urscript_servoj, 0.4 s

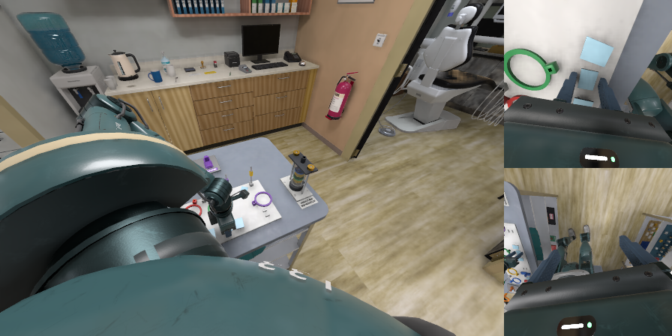R joints 133 56 -105 118 -59 98 -119, 351 -224 409, 0 0 -100, 0 -100 0, 110. L joints 70 84 -122 132 -133 56 42, 216 330 21, 0 0 -100, -34 -94 0, 40. Torso joints 483. Base. Head 46 44. Camera 86 60 595, 50 52 -69, 72 -69 0
servoj([2.3286, 0.9716, -1.8356, 2.0529, -1.0308, 1.7082, -2.0796]) # right
rq_move(0) # right
servoj([1.2147, 1.4641, -2.1380, 2.3003, -2.3136, 0.9688, 0.7400]) # left
rq_move(161) # left
set_torso([0.483])
set_base([0.000, 0.000, 0.0000])
set_head([0.8108, 0.7672])

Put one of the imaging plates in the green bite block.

servoj([1.2151, 1.4650, -2.1374, 2.3006, -2.3126, 0.9693, 0.7387]) # left
rq_move(189) # left
